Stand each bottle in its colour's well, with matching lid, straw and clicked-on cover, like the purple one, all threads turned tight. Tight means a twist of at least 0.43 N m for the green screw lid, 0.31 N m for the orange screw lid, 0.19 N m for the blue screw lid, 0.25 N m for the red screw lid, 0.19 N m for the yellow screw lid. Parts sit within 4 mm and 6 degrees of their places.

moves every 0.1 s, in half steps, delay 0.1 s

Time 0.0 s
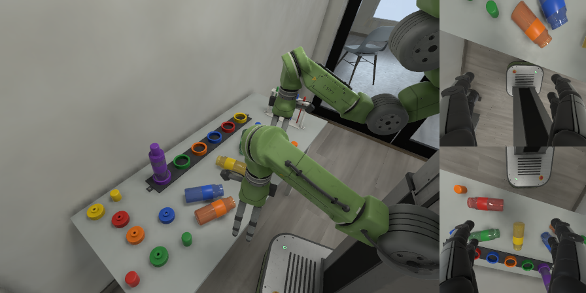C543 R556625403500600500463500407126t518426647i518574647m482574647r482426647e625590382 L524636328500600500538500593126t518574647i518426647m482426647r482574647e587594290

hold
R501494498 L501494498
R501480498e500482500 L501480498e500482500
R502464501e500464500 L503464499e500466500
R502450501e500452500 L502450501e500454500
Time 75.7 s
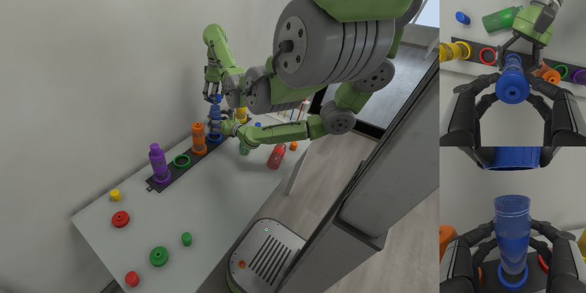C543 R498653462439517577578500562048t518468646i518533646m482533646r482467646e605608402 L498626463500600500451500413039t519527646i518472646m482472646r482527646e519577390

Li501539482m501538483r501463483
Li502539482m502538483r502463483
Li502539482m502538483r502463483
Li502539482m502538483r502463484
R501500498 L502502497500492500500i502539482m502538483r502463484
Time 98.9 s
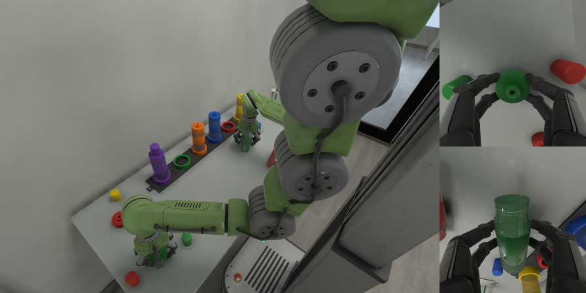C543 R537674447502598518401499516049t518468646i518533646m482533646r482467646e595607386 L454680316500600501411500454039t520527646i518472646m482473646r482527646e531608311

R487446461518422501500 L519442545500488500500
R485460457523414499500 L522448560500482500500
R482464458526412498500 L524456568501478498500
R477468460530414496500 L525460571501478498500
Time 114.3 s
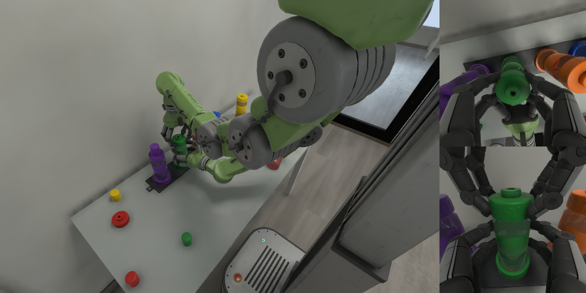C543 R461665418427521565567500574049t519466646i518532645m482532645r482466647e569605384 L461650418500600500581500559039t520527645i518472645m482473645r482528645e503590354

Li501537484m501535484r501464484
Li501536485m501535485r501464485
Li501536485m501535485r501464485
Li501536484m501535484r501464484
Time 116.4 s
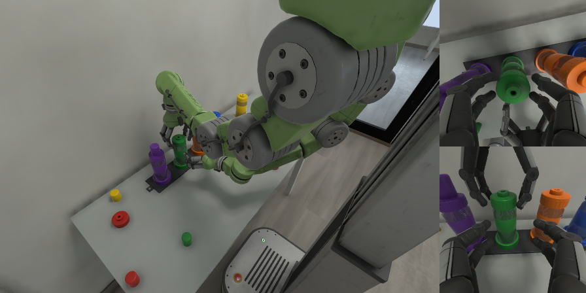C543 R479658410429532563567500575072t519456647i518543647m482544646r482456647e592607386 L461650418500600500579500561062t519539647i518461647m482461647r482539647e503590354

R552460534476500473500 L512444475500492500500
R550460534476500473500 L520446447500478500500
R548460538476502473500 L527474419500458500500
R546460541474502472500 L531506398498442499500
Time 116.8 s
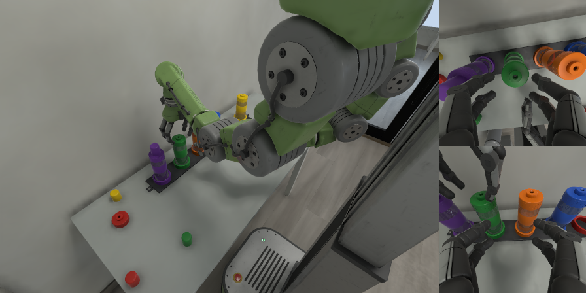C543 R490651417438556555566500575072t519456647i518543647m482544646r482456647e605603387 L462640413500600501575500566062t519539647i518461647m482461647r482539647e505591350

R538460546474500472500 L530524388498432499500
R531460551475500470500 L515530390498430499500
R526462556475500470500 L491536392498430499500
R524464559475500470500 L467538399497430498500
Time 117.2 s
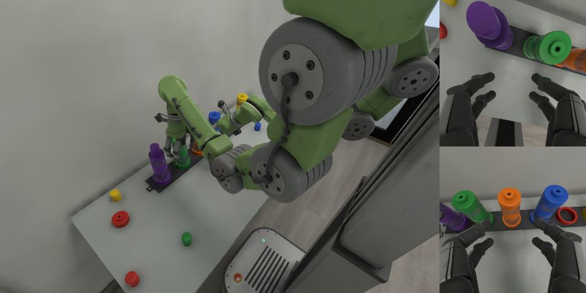C543 R499643426451576542567501574072t519456647i518543647m482544646r482456647e605598384 L467643392500600501538499593062t519539647i518461647m482461647r482539647e514599332

R521464562475500470500 L445540410497430498500
R517464564475500470500 L429540422498430499500
R514464565475500470500 L419538432499430502500
R514464565475500470500 L412538440499430502500
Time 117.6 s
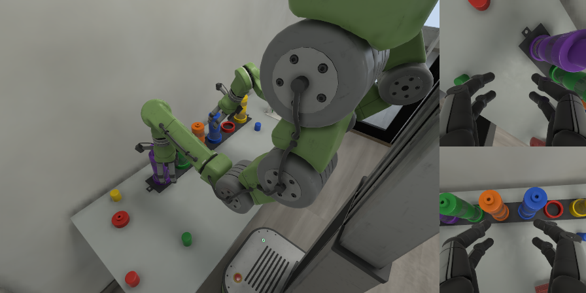C543 R504637437466589529567502575072t519456647i518543647m482544646r482456647e592594388 L459650375501600500494500600062t519539647i518461647m482461647r482539647e515603324

R512464566475502470500 L407536444499430502500
R511468563477502471500 L406536448499430502500
R507470557480500475500 L406536448499430502500
R507476545483500481500 L407536449499432502500
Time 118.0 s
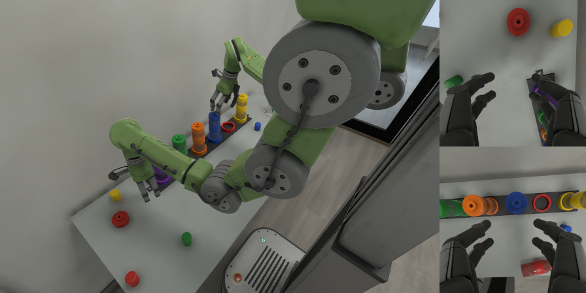C543 R507630451485598511567502574072t519456647i518543647m482544646r482456647e575585401 L440658362501600501446500584062t519539647i518461647m482461647r482539647e505603325

R504482530489500487500 L409534450499434502500
R506488515493500492500 L418530454499438502500
R504492505 L439520466501454503500
L462512479501472503500
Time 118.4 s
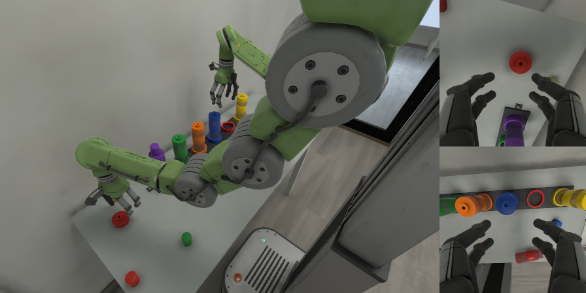C543 R508625459498600500567502574072t519456647i518543647m482544646r482456647e567577410 L418667351501600500410501544062t519539647i518461647m482461647r482539647e490598325

L484504491499486502500
R504500500500500500500
hold
hold
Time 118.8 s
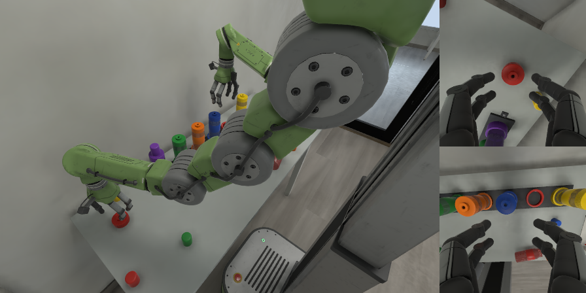C543 R508625459498600499567502574072t519456647i518543647m482544646r482456647e567577410 L413669348501600500405501531062t519539647i518461647m482461647r482539647e486595325

hold
hold
hold
R503500499
hold
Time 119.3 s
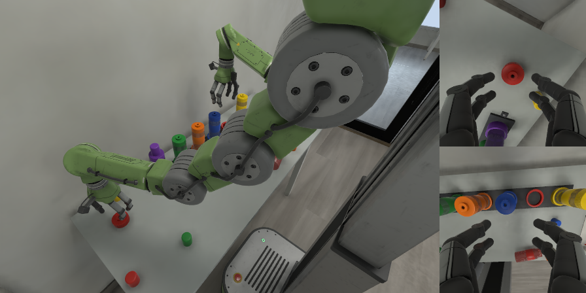C543 R508625459498600499567502574072t519456647i518543647m482544646r482456647e567577410 L413669348501600500405500531062t519539647i518461647m482461647r482539647e486595325

hold
L503512502
L503532502
L502554501
L501566498501498503500
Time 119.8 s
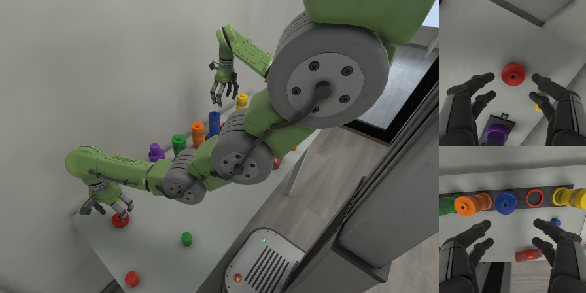C543 R508625460498600499567502574072t519456647i518543647m482544646r482456647e567577410 L413672348501600500405501531062t519539647i518461647m482461647r482539647e485595325

L503556499
L503536499
L503516499
hold
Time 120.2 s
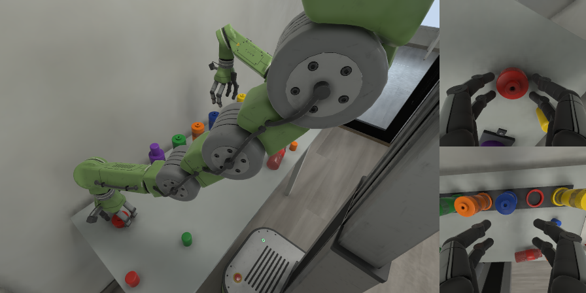C543 R508625460498600499567502574072t519456647i518543647m482544646r482456647e567577410 L413683348500600500405500530062t519539647i518461647m482461647r482539647e482593326

hold
hold
hold
hold
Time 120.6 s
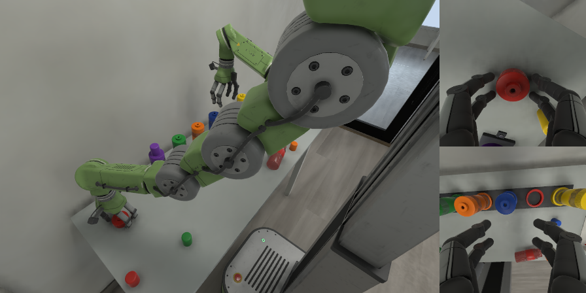C543 R508625459498600499567502574072t519456647i518543647m482544646r482456647e567577410 L413684348500600500405500530062t519539647i518461647m482461647r482539647e482593326

L503500499t500494500i500506500m500506500r500494500
Lt500489500i500511500m500511500r500489500
L503500499t500488500i500512500m500512500r500488500
Lt500497499i500505499m500505499r500495499
Lt500488497i500518495m500517495r500484495
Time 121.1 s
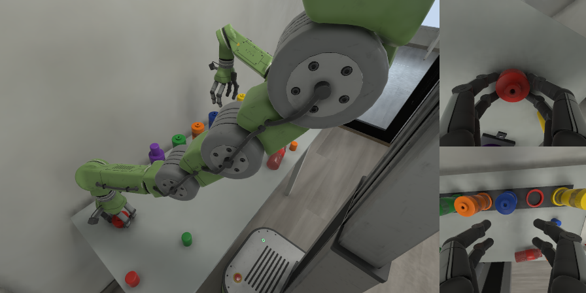C543 R508625460498600499567502574072t519456647i518543647m482544646r482456647e567577410 L413685348500600500405500530046t519530647i518469647m482470647r482529647e482593326

L503496499t500477492i500533488m500531488r500470488
L502484501t500471489i500540482m500538483r500462483
L503466499m500536484
L512442491
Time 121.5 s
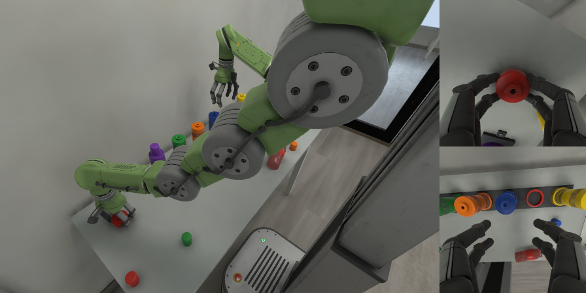C543 R508625460498600499567502574072t519456647i518543647m482544646r482456647e567577410 L413683348500600500405500530042t519529646i518471646m482474646r482526645e482594326

L526426478r500465485
L550436459
L569454445
L578466438
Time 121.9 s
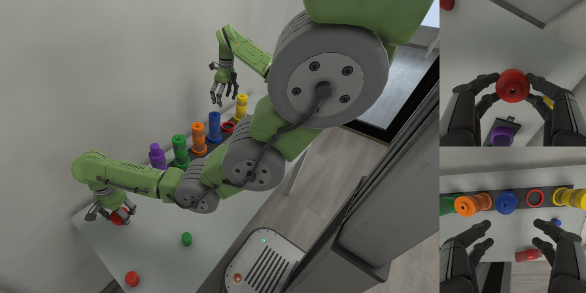C543 R508625460498600499567502574072t519456647i518543647m482544646r482456647e567577410 L420670342499600501405499530042t519529646i518471646m482474646r482526645e493599322

L571470441
L555478455
L536486472
L517494486
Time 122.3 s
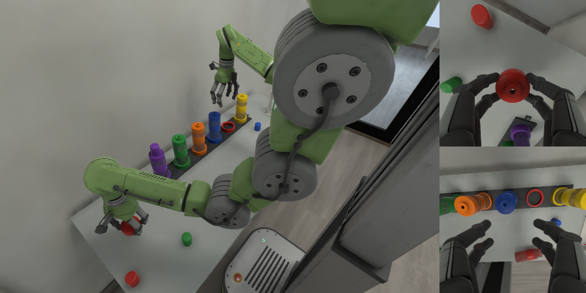C543 R508625459498600499567502574072t519456647i518543647m482544646r482456647e567577410 L433664332499600501405499530042t519529646i518471646m482474646r482526645e508605316

L506498494
L501498498
hold
hold
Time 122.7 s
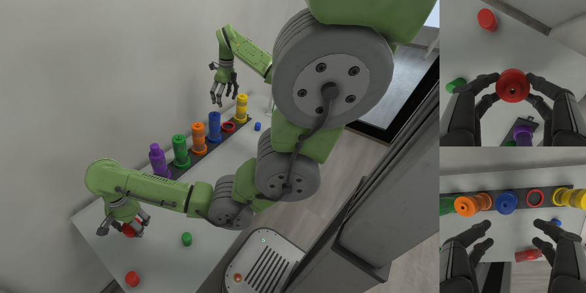C543 R508625460498600499567502574072t519456647i518543647m482544646r482456647e567577410 L434664331500600500405499530042t519529646i518471646m482474646r482526645e510605315

B500494500
B499484500
B498472500
B497462500
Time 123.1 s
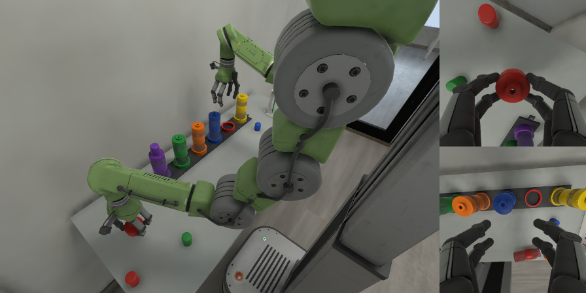C543 R510625461499600500567501574072t519456647i518543647m482544646r482456647e569577412 L436665333500600501405500530042t519529646i518471646m482474646r482526645e512605317

B496453500
B496445500
B496440500
B496437500
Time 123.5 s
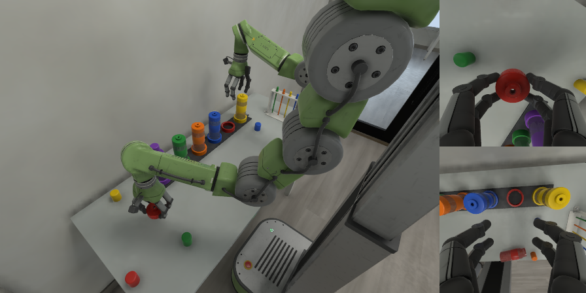C543 R526625477498600499567502574072t519456647i518543647m482544646r482456647e582577426 L451664348500600500405499530042t519529646i518471646m482474646r482526645e525605331

B495437500
B495439500
Li501540482m501535485r501465485 B496442500
B497448500
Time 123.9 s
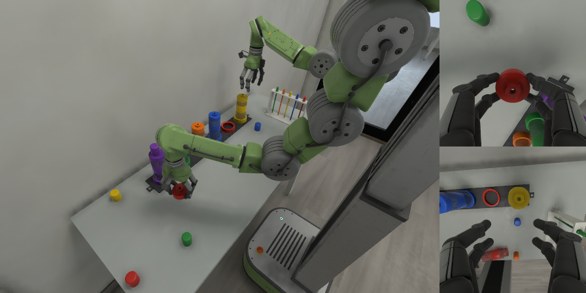C543 R542625494498600499567502574072t519456647i518543647m482544646r482456647e600577445 L467664365500600500405500530042t519529646i518471646m482474646r482526645e543605349

B497455500
B497465500
B498475500
Li501540482m501535485r501465486 B499487500
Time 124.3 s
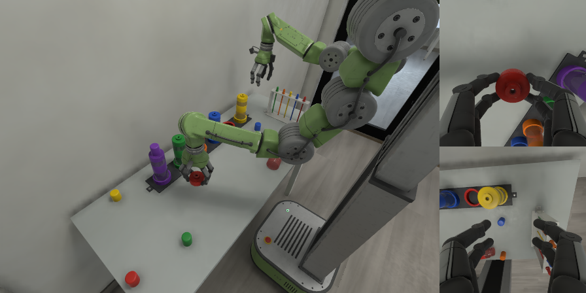C543 R557626510498600499567502574072t519456647i518543647m482544646r482456647e614577459 L483664381499600500405499530042t519529646i518471646m482474646r482526645e557605364

Li501540482m501535485r501465486
Li501540482m501535485r501465486
Li501540482m501535485r501465485
Li501540482m501535485r501465485
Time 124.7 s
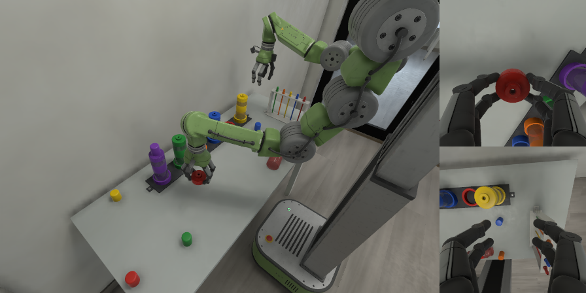C543 R557625510498600499567502574072t519456647i518543647m482544646r482456647e616577461 L483664381500600500405500530042t519529646i518471646m482474646r482526646e559605366

Li501540482m501535485r501465485
Li501540482m501535485r501465485
Li501540482m501535485r501465485
Li501540481m501535485r501465485
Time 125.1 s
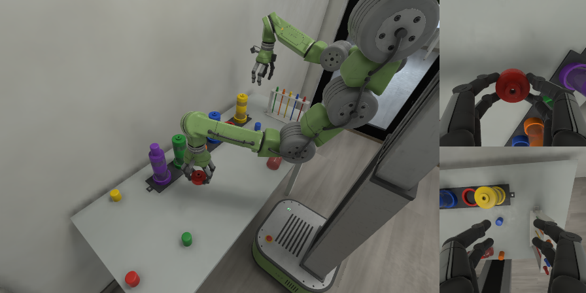C543 R558625510498600499567502574072t519456647i518543647m482544646r482456647e616577461 L483664381500600500405499530042t519529646i518471646m482474646r482526646e559605366

Li501540481m502535485r502465485
Li502540482m502535485r502465485
R502500497 Lt499472489i502539482m502535485r502465485
R506506485500506500500 Li502539482m502535485r502465485
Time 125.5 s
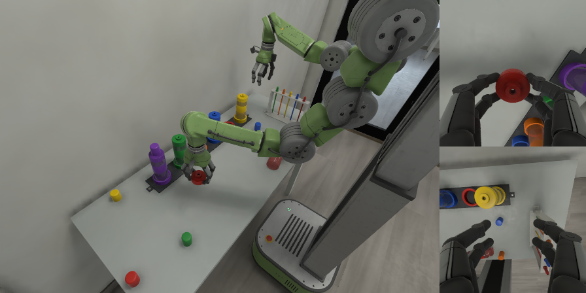C543 R557625510498600499567502574072t519456647i518543647m482544646r482456647e616577461 L483664381500600500405500530042t519529646i518471646m482474646r482526646e559605366

R509514468497516501500 Li502540482m502535485r502465485
R514526442496528503500 Li502540482m502535485r502465485
R519538417495538502500 Li502539482m502535485r502465485
R524544403494544499500 Li502539482m502535485r502465485
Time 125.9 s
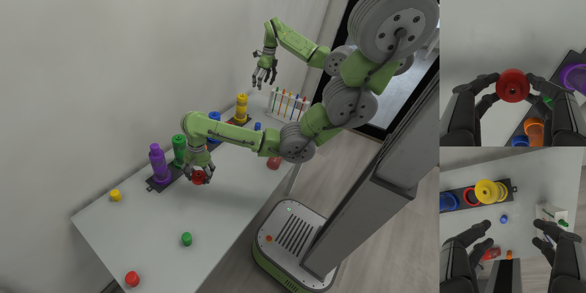C543 R559628504498600498575503566072t519456647i518543647m482544646r482456647e620580457 L483664381500600500405500530042t519529646i518471646m482474646r482526646e559605366

R523546401493548501500 Li502540482m502535485r502465485
R523548401493548501500 Li502540482m502535485r502465485
R523548401491548500500 Li502539482m502535485r502465485
R523548401491548500500 Li502539482m502535485r502465485
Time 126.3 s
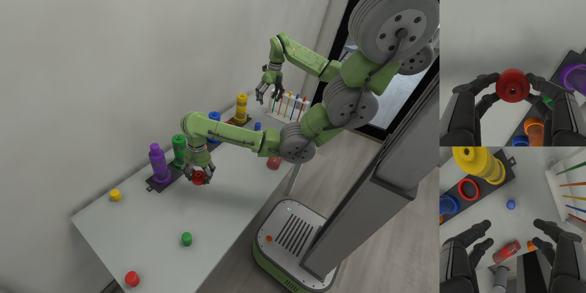C543 R563638483496600495592506538072t519456647i518543647m482544646r482456647e630589446 L483664381500600500405500530042t519529646i518471646m482474646r482526646e559605366

R523548401492548498500 Li502540482m502535485r502465485
R523548401490548497500 Li502540482m502535485r502466485
R522546402490548497500 Li502540482m502535485r502466485
R525546402490548497500 Li502540482m502535485r502465485
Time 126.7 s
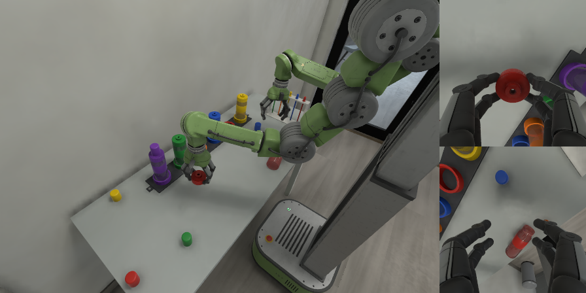C543 R568650459495599491600505499072t519456647i518543647m482544646r482456647e641596438 L483664381500600500405500530042t519529646i518471646m482474646r482526646e559605366

R524546403490546497500 Li502540482m502535485r502465485
R524546403490546497500 Li502540482m502535485r502466485
R522542411492544498500 Lt498472489i502540482m502535485r502466485
R517532432492534498500 Li502540482m502535485r502466485
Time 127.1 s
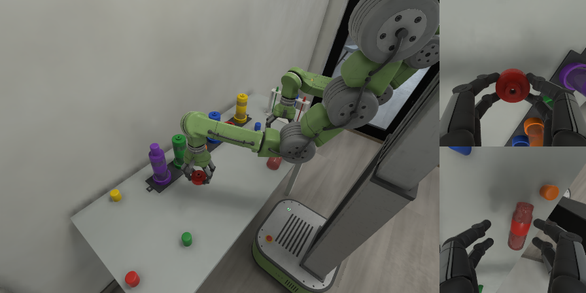C543 R572659438493599487594502466072t519456647i518543647m482544646r482456647e652600436 L483664381500600500405500530042t519529646i518471646m482474646r482526646e559605366

R511522456494522499500 Li502540482m502535485r502466485
R505510478496512500500 Li502540482m502535485r502466485
Li502540482m502535485r502466485
Li502540481m502535485r502466485
